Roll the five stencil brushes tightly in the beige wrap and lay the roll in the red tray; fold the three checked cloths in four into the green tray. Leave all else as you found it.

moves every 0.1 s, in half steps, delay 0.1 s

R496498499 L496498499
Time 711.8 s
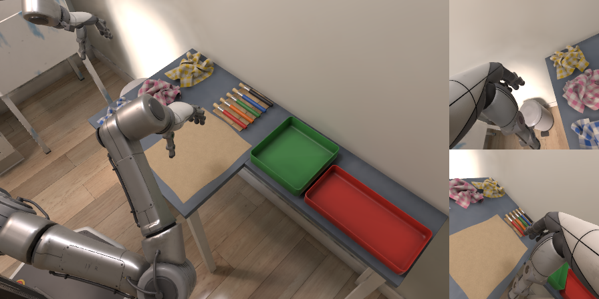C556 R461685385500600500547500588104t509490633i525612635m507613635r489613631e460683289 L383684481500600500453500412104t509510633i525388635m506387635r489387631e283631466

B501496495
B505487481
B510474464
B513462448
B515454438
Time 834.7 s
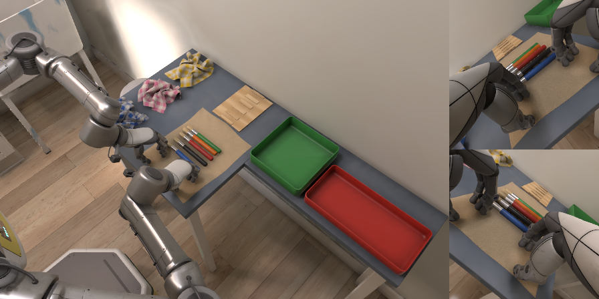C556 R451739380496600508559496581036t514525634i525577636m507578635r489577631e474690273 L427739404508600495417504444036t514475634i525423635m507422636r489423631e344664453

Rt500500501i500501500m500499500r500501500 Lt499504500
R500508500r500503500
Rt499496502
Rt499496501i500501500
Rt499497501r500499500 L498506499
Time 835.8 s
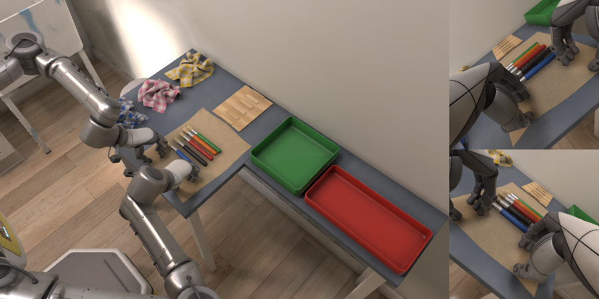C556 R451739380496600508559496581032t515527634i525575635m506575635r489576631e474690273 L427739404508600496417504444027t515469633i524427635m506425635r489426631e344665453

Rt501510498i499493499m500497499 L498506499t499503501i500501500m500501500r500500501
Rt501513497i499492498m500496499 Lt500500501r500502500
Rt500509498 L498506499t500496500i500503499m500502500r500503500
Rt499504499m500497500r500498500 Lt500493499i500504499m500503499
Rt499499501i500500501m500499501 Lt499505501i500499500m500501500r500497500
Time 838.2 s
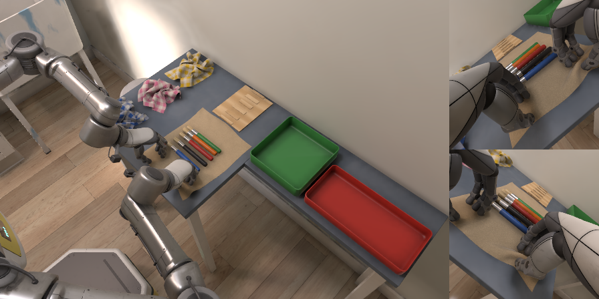C556 R451740380496600508559495581015t516537633i525568635m506568634r489566631e474691273 L427739404508600495417504444027t515470634i525427635m506427635r489429631e344665453

Rt499494502m500501501 Lt500502500i500499500r500498500
Ri500499500r500501500 L498506499t500501500r500500501
Rt499498501r500497500 Lt500496500i500502500m500501500r500503500
Rt500503500i499496499m500499500r500494500 Lt500491498i500506499m500503499
Rt500505499i499496499m500498500 Lt501488498i500507499m500504499
R498508499t500505499i500496499r500496500 Lt500490498i499506499m500504499r500502500
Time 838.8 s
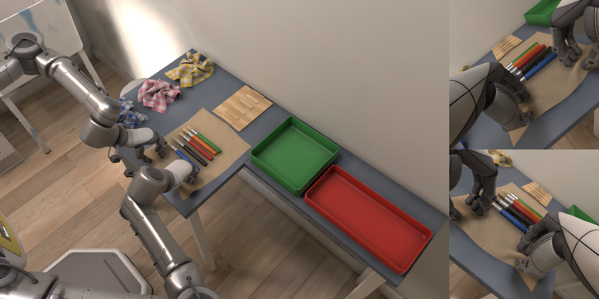C556 R451739380496600508559495581013t517539633i524566635m507568635r489566631e474691273 L427739404508600495417504444019t516464632i525430634m506429634r489431631e344665453

Rt500504499i500497500m500497500 L498504499t500494499m500503500r500502500
Rt499502500i500498500m500498500 L496504499t499496499i500503499m500503500r500503500
R497508497t499500500r500499500 L496504499t499498499m500503500r500503500
Rt499498501i500501500r500498500 L496506499t499500500i500501500m500502501
Rt499496501 Lt498503501i500499501
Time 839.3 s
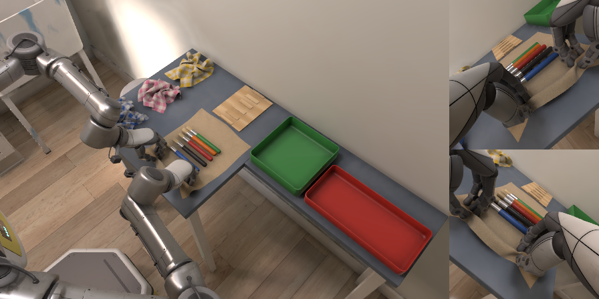C556 R451740380497600509559495581005t518543632i524563634m507566634r489563631e474691273 L428740404508600496417505444005t518456631i524436633m507433633r489435631e344665453

Rt499495501m500500501 Lt498504502i500498501m500500501r500501500
Ri500501500 Lt498505502
Lt499504501m500500501r500501500
Rt499500501i500499500m500499501 L496508499t499503501r500501500
Rt500503499i500497499m500498500 Lt499502501i500501500m500501501
Rt500507498i500494499m500497500 L496506499t499497499i500503499m500502500
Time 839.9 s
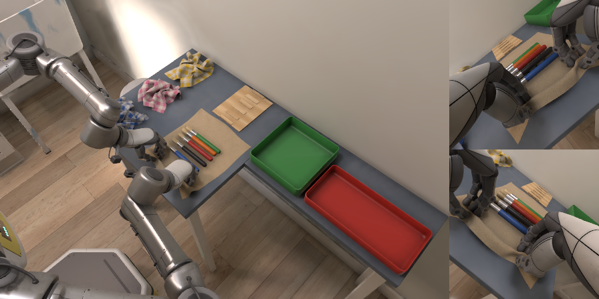C556 R451740380497600509559495581005t517543632i524563634m507565634r489561631e474691273 L428740404509600496417505444008t517458632i524434634m507433634r489437631e344665453

Rt500507498 Lt500495498i500505499m500503500
Rt500505498 Lt500495498r500501500
R497508497t499505499i499497499m500498500r500499500 L496506499t499496499
Rt500505499 Lt499498500
Rt500505499 Lt499498500i500501500m500501501
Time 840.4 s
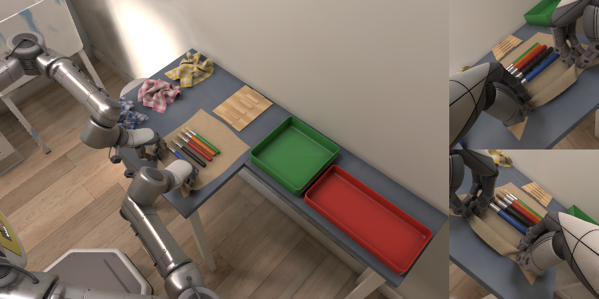C556 R451740380497600509558495581000t518547632i524561634m507563633r489560631e474691273 L428740404508600496417505444000t518453630i524438633m507436633r489437631e344665453

Rt500505498i499495498m499498500r500499500 L496506499t499498500i500502500m500502501r500501500
R498510499t500505498 Lt499498500
Rt500505498r500499500 L496508499t499497499i499503499r500502500
Rt500505499 Lt499497499i499504499m499502501
Rt500505499 L496506499t499497499r500502500
Rt500505499 Lt499497499
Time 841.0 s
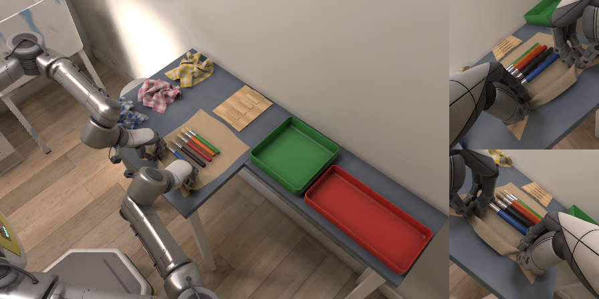C556 R451740380497600509558495581000t518547632i524561634m506562633r489559631e474691273 L428740404509600496417505445000t518453631i524439634m506438633r489439631e344665453

Rt500505498 Lt499496499m500502501
Rt500505498m500498501 Lt499496499
Rt500505498r500499500 Lt499495499i500504499r500501500
Rt500505498 Lt500495498i500505498m500502500
Rt500505498 Lt500495498
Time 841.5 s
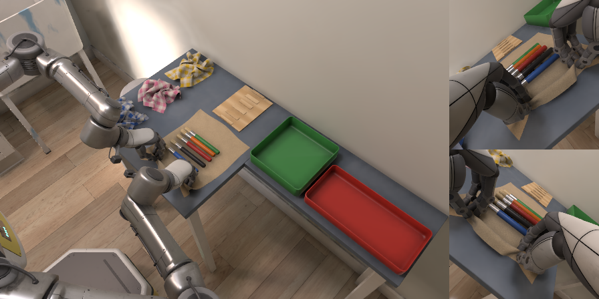C556 R451740380497600509558495581000t518547632i524562634m506561633r489558631e474691273 L428740404509600496417505445000t518453632i525438634m506439633r489441631e344665453

Rt500505498 Lt500495498r500501500
Rt500505498 Lt500495498
Rt500505498 Lt500495498
Rt500507497i499494498m500499500 Lt500494497i499506498
R499508497t501514494i499489496m500497499 Lt501486494i498511496m500504499
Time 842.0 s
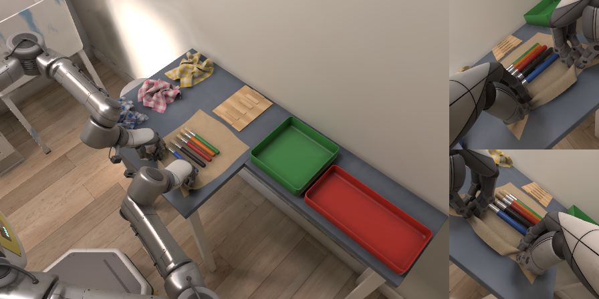C556 R451740380497600509558495581000t518547632i524561634m506561633r489558631e474691273 L428740404508600496417505445000t518453631i525438634m506440633r489442631e344665453

R499506497t501516493m500496499 L496504500t501485493
R499504497t501516493 L496502500t501485493
R501500498t501516493i498489496 L497498503t501485493i498512496
R501496498497502503500t501516493i498488496 L499494504497498501500t501485493
R503492499t501516493m500496499 L499490504t501485493m500504499
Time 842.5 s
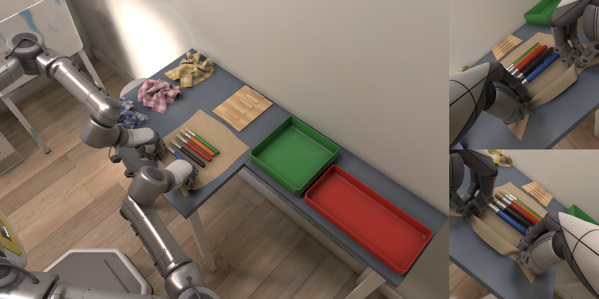C556 R452740380496600508559496581000t518548632i525561635m506560633r489558631e474691273 L428740405508600495417504444000t518452631i525439635m507442633r489442631e343665453

R504488501t501516493m500496499r500499500 L500486504497500501500t501484493i498512495r500501500
R503484503499500502500t501517493i498487495m500496499 L502486505t501484493
R505484504t501517492 L504486508499500502500t501484493i498513495
R508486507497500501500t501517492m500496498r500499500 L505488508499500504500t501484493r500501500
R508486507497500503500t501517492m500495498 L507486509t501483493m499504499
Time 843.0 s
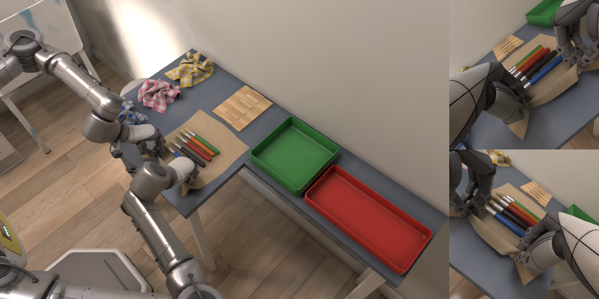C556 R453737381494600506559498581000t518548632i525561635m506559634r489557631e475688274 L429736406506600494417501444000t518452631i525439635m507442633r489443631e343662453

R507486509497500503500t501517492 L507486509497500501500t501483493
R507486509497500501500t501517492 L507486511497500503500t501483493
R508486512497500501500t501517492i497486495 L508486512t501483493i497514495m500505498r500501500
R510488512495500502500t501517492 L510488512497500503500t501483493
R512488513494500504500t501518492 L510490512496500505500t501483492i497515494
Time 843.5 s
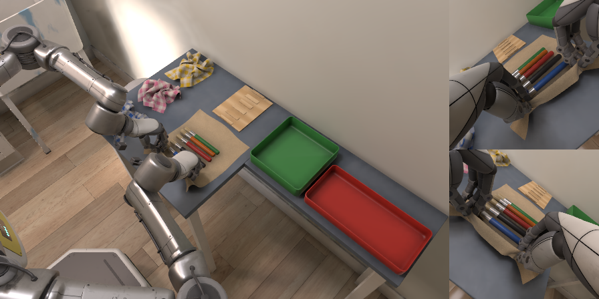C556 R456734384492600503559503581000t518548632i524561635m507559634r489557631e476684277 L432733409503600491417498444000t518451632i525438636m506442634r489444631e343659453

R513488511494500504500t501518492r500499500 L510490512496500505500t501482492m500506498r500501500
R511488511495498502500t501518492 L511488511496502505500t501482492i498516494
R507490509t501518492 L507490509t501482492
R504494506497500501500t501518492 L504494506499500504500t501482492m500506497r500501500
Rt501518492 L500496504t502481491
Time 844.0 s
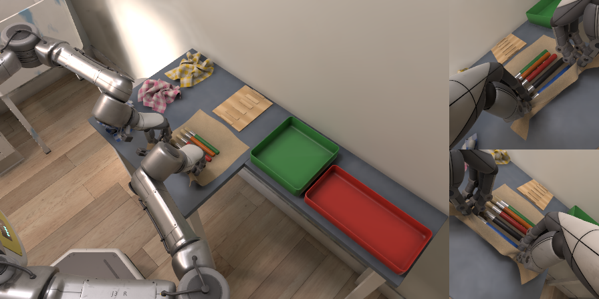C556 R458732386489599499558507581000t518548632i524561635m507559634r489556631e477681281 L434731412499599488417493445000t518451632i525439636m506443635r489445631e344658453

R500498500t501518492 Lt502481491i497516494
Rt501518492 Lt502481491
Rt501518492i498485494 Lt502481491
Rt501518492m499495498 Lt502481491
R500498500t501518492 L500500500t502481491r500501500
R501498503497500501500t501518492 L501498503499500502500t502481491
R506498507496500505500t501518492m500495498 L506498507497500503500t502481491
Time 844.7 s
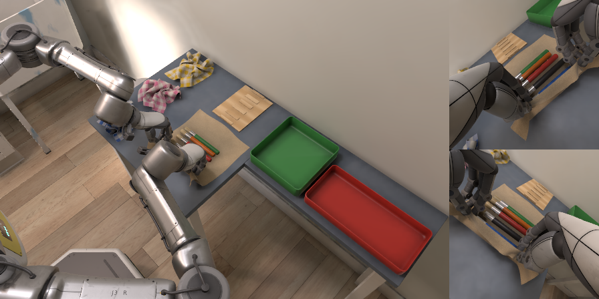C556 R459731387488599498558509581000t518548632i525561635m506558634r489556631e477681281 L435731412498599488417491445000t518451632i525439636m507443635r489447631e345658453

R510498512493498506500t501518492 L510498512495500507500t502481491
R512498513492498505500t502518492 L512500513495502509500t502481491
R513496516492500505500t502519492 L513498516492502510500t502481491
R515498516489500507500t502519492r500499500e503484527 L513498516492502510500t502481491
R515498516489498507500t502519491e502482529 L513498516493500508500t502481491
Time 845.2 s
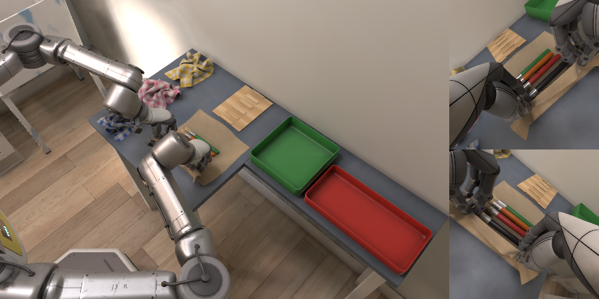C556 R462732390482598491557518580000t518548632i525561635m506558634r489555631e478677287 L438731415490598483418482446000t518451632i525439636m507443635r489447631e347658452

R515498516492498505500t502519491e501482532 L515498516495500509500t502481491
R513498516492500505500t502519491m500494497e500488530 L515498516495500509500t502481491
R515498516492500505500t502519491 L515498516495502507500t502481491
R515498516494500504500t502519491 L513500516495502507500t502481491
R515500516494500504500t502519491 L513502516495500507500t502481491
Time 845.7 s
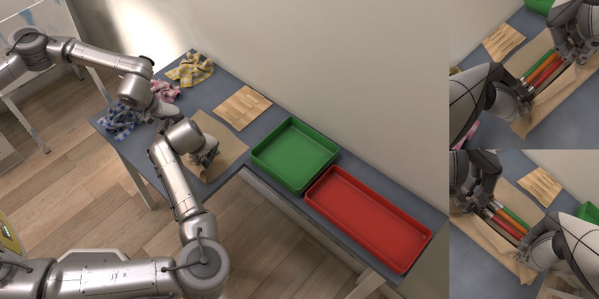C556 R467732394477596483555527579000t518548632i525561635m506558634r489555631e478674293 L442731419482596478419473448000t518451632i525439636m507443635r489447631e350659450

R514500514494500504500t502519491 L513502516495500507500t502481491
R516500514492498504500t502519491 L516500514495500507500t502481491
R515500516492498504500t502519491 L513500516495500507500t502481491
R515500516492500505500t502519491 L513500516495500507500t502481491
R513500516494500504500t502519491 L513502516495502507500t502481491
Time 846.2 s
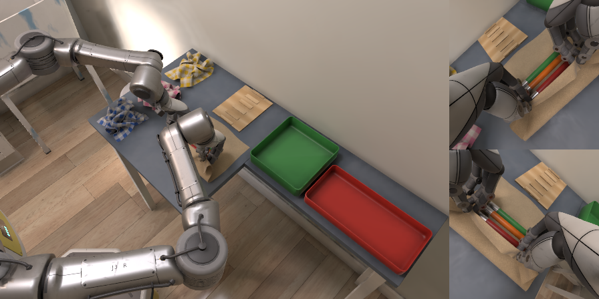C556 R471732398473593476553535577000t518548632i525561635m506558634r489555631e477673300 L446732423476593474421465450000t518451632i525439636m507443635r489447631e355661447

R514500514494500504500t502519491 L515500516495502507500t502481491
R514500514494500504500t502519491 L514500514496500505500t502481491
R510498512494500504500t502519491 L511500511497500503500t502481491
R505498508t502519491 L505500508497500503500t502481491
R503498503498500499500t502519491 L502498505t502481491
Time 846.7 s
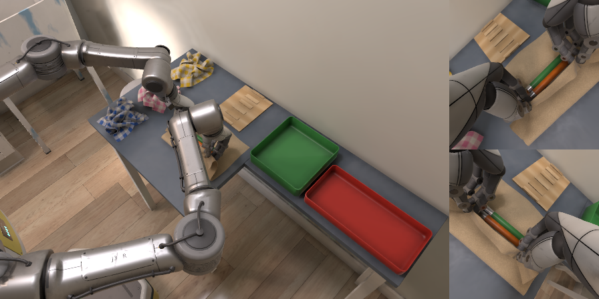C556 R474732402469591472551541575000t518548632i525561635m506558634r489555631e476672306 L450732427471591470422459452000t518451632i525439636m507443635r489447631e359663444

Rt502519491 Lt502481491
Rt502519491 Lt502481491
Rt502519491 Lt502481491
Rt502519491 Lt502481491
Rt502519491 Lt502481491
R500498500t502519491 Lt502481491
R501498503t502519491 L499498502t502481491
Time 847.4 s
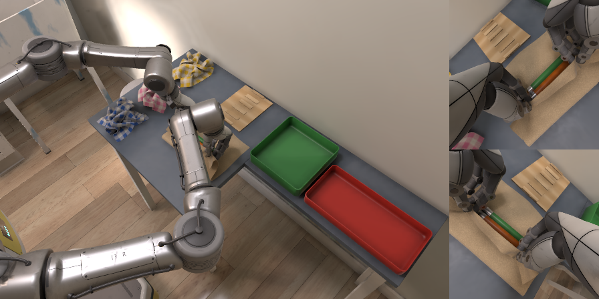C556 R474733402469591471551541575000t518548632i525561635m506558634r489555631e476672307 L450732427471591470422459452000t518451632i525439636m507443635r489447631e359663444

R502498505t502519491 L502500505t502481491
R504498506500498500500t502519491 L504500506t502481491
R506498507t502519491 L504500506t502481491
R506498507t502519491 L506500507t502481491
R506498507t502519491 L506498507t502481491
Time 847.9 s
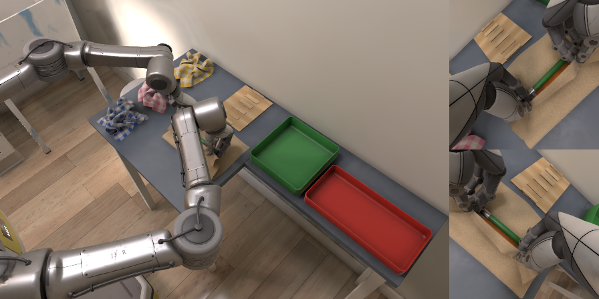C556 R476733403470591471551541576000t518548632i525561635m506558634r489555631e475672309 L452733429471591470423459452000t518451632i525439636m507443635r489447631e361664443

R506498507t502519491 L506498507502502501500t502481491
R506498507502500501500t502519491 L506500507t502481491
R506500507t502519491 L504500506t502481491
R502500505t502519491 L502500505t502481491
R501498503t502519491 L501498503t502481491
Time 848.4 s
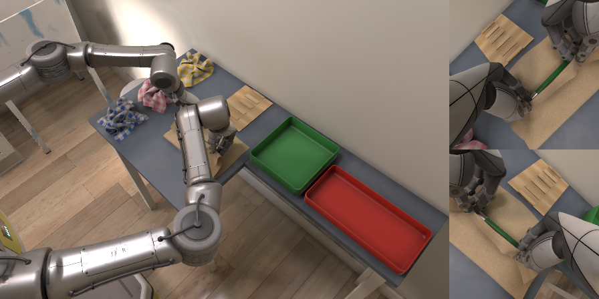C556 R478733405469591472550541576000t518548632i525561635m506558634r489555631e474672310 L454733430470591471422459452000t518451632i525439636m507443635r489447631e363664441

Rt502519491 Lt502481491
Rt502519491 L498498499501500498500t502481491
R498498499t502519491 Lt502481491
Rt502519491 Lt502481491
Rt502519491 Lt502481491
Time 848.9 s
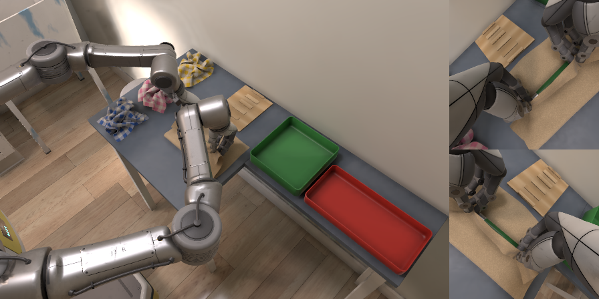C556 R478733406469591472550541576000t518548632i525561635m506558634r489555631e474672311 L454733431471591471422460452000t518451632i525439636m507443635r489447631e363664441

Rt501518491 Lt502481491
R498498499501500498500t501513495i498488496m500496499r500501500 Lt501487495i498512495m500504498r500498500
R497496501t499501500i499495499m500501500r500505500 L498496499t499499500i499506498m500500499r500495500
R499496502503500499500t498492502i500501500m500504501r500508500 L502496501501500498500t498509502i500499500m500495501r500492500
R500496504503500499500t498492502i500500499m500503501r500506500 L504496501501500496500i499501499m500497500
R500496504503500497500t498488502i500504500m500506501r500506500 L504496501503500497500t498512502i499497500m500494501r500493500
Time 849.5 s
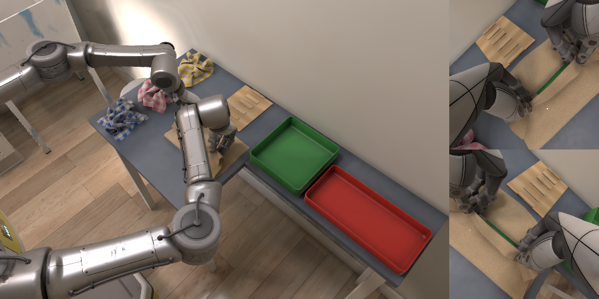C556 R479733407470592473551539577004t517541634i525561635m506561635r489562631e474672311 L455733431472592472421461452003t517459634i525439635m507439635r489439631e363664441

R500496506503500497500t499496500i500501500m500501500r500501500 L501496503503498497500t499504501i500499500m500499500r500498500
R500494506503500497500t499496500i500504500m500504500r500504500 L503494503503498497500t499504500i500496500m500496500r500496500
R502494507505502498500t500500499i500501500m500501500r500501500 L502494505504500495500t500500499i500499500m500499500r500499500
R504494508506502496500t499496500i500504500m500504500r500504500 L504494506505500493500t499503500i500496500m500496500r500496500
R507494505506500496500t500499500i500501500m500501500r500501500 L504494506503500493500t500501500i500499500m500499500r500499500
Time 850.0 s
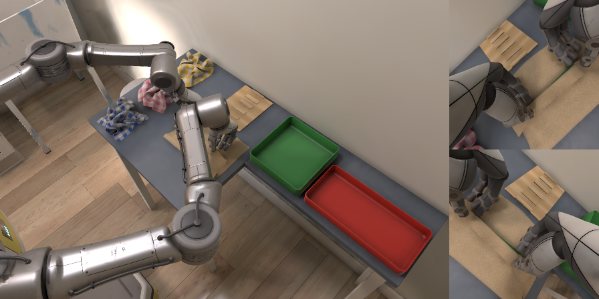C556 R480732408472593476552535578013t516536634i525565635m506565636r489565631e474673311 L457732432475593474421465450012t516463634i525436636m507435635r489435631e362663441

R505494504506500496500t499496500i500504500m500504500r500504500 L504492506502500494500t499504500i500496500m500496500r500496500
R504494506506500496500t500499500i500501500m500501500r500502500 L504494506504500495500t500501500i500499500m500499500r500499500
R504494506506500496500t499495500i500505500m500504500r500505500 L506494507505498493500t499504500i500496500m500496500r500496500
R504492506506500496500t500499500i500501500m500501500r500501500 L504494506505498493500t500501500i500499500m500499500r500499500
R503492503506502496500t499496500i500504500m500504500r500504500 L500492504505500493500t499504500i500496500m500496500r500496500
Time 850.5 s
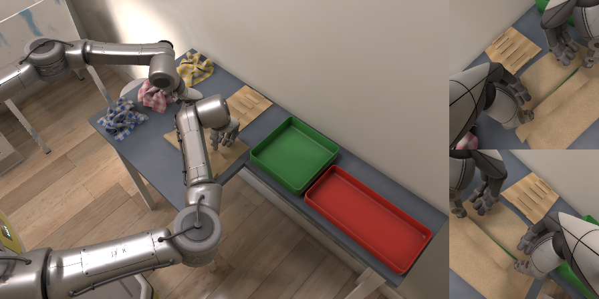C556 R482731410476595481554529579022t515531634i525570635m506570635r489571631e475673310 L459731434480595477419471449020t516467634i525432635m507431635r489431631e362662442

R497492501507502494500t500499500i500501500m500501500r500501500 L498490499505500493500t500501500i500499500m500499500r500499500
R495490496508500495500t499496500i500504500m500504500r500504500 L494488498505498493500t499504500i500496500m500496500r500496500
R494488493508500495500t500499500i500501500m500501500r500501500 L492488493505500491500t500501500i500499500m500499500r500499500
R493488491508502495500t499496500i500504500m500504500r500504500 L491488495505500491500t499504500i500496500m500496500r500496500
R491488495508502495500t500499500i500501500m500501500r500501500e504496489 L492488493505500491500t500501500i500499500m500499500r500499500
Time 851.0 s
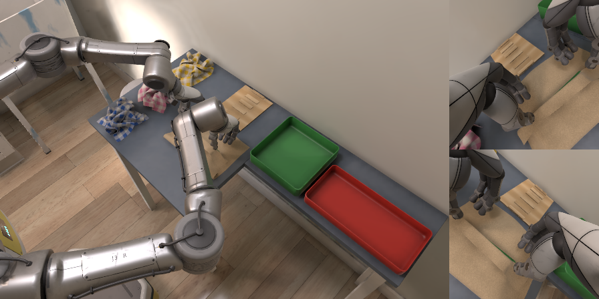C556 R481729410481597489556520580030t515528634i525574635m506574636r489575631e476674305 L458729434488598482418480447028t515471634i525427635m507427635r489426631e358660445

R491488495507500494500t499496500i500504500m500504500r500504500e503496491 L491488495505498493500t499504500i500496500m500496500r500496500
R492488493507500494500t500499500i500501500m500501500r500501500 L491488495505498491500t500501500i500499500m500499500r500499500
R492488493508500495500t499496500i500504500m500504500r500504500 L492488493505500491500t499504500i500496500m500496500r500496500
R492488493508502495500t500499500i500501500m500501500r500501500 L492488493505500493500t500501500i500499500m500499500r500499500
R494492493506502496500t499496500i500504500m500504500r500504500 L493490495504500495500t499504500i500496500m500497500r500496500
